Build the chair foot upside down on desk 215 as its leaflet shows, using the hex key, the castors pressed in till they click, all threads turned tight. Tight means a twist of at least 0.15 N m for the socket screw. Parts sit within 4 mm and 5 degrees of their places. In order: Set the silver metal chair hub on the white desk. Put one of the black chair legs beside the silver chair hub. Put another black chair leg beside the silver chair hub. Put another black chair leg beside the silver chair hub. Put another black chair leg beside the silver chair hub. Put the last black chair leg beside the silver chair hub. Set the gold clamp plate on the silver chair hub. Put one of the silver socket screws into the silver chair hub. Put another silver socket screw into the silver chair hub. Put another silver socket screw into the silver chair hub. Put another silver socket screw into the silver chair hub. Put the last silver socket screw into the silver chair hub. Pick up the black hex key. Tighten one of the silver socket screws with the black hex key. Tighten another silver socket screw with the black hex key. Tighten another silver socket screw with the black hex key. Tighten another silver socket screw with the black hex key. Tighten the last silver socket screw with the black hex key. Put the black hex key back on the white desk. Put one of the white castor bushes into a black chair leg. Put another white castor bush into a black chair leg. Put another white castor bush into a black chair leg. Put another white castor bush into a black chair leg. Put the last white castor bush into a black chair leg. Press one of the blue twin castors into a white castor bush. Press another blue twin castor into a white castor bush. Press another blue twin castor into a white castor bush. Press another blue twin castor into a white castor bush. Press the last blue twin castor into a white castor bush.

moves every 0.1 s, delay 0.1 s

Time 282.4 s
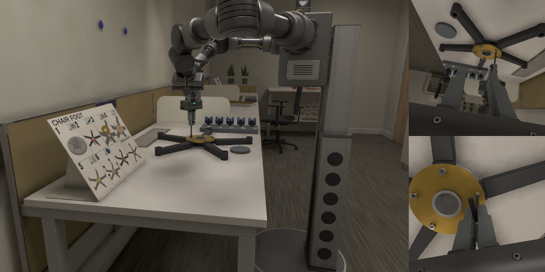C514 R484580625501600499421500439005e520473659 L490536537517571569403500524030e521472442

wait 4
R500501500
hold
hold
R500501500500512500500
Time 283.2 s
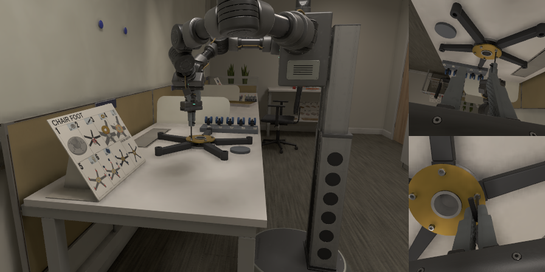C514 R484581625501600499421500439005e520474659 L490536537517571569403500524030e520472442

R500501500500526500500
R499501500500544500500
R498501500500557500500
R498501500500565500500
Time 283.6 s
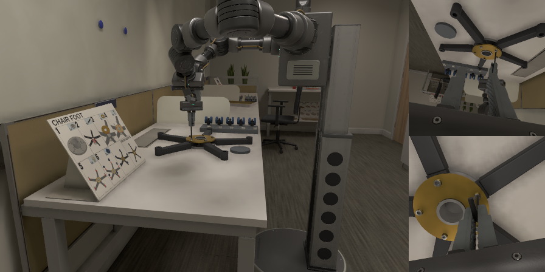C514 R483581625500600499404500473005e520476660 L490537537517571569403500524030e521473442

R498501501499568500500
R498501502499568501500
R498501502500568501500
R498501502500568500500
